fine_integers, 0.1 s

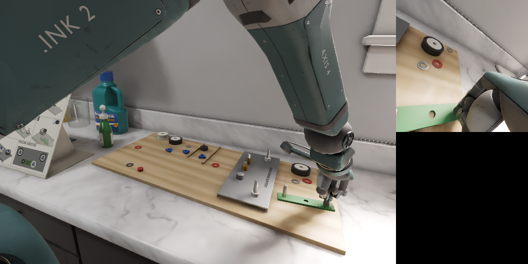R 655 -240 27, 0 0 -100, 92 -40 0, 0, tips 21 44 80, 17 48 124, 6 44 75. Base. Camera 103 -232 362, 76 55 -34, 60 -80 3
65544,-23958,2745,-26252,-17224,-33,0,2139,4422,8014,1723,4751,12444,589,4350,7469,0,0,0

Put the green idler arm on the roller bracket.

67498,-23183,2571,-26015,-17564,-15,0,2139,4449,8010,1552,5483,12682,568,4309,7514,-4,0,-4
